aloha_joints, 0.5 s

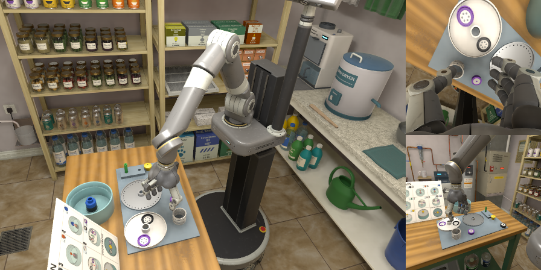R joints -25 29 1 106 -19 51 85, 552 219 127, 5 -4 -100, 36 -93 5, 76, tips 0 -51 176, 30 48 178, 0 48 178, -30 48 178. Torso joints 828. Base. Camera 846 909 987, -44 -68 -59, -86 50 7
[-0.431, 0.508, 0.018, 1.844, -0.325, 0.886, 1.486, 0.50, 0.000, -0.051, 0.176, 0.030, 0.048, 0.178, 0.000, 0.048, 0.178, -0.030, 0.048, 0.178, 0.828, 0.000, 0.000, 0.000]

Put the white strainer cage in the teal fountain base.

[-0.504, 0.480, 0.056, 1.937, -0.319, 0.829, 1.519, 0.50, 0.000, -0.051, 0.176, 0.030, 0.049, 0.178, 0.000, 0.048, 0.178, -0.030, 0.049, 0.178, 0.828, 0.000, 0.000, 0.000]
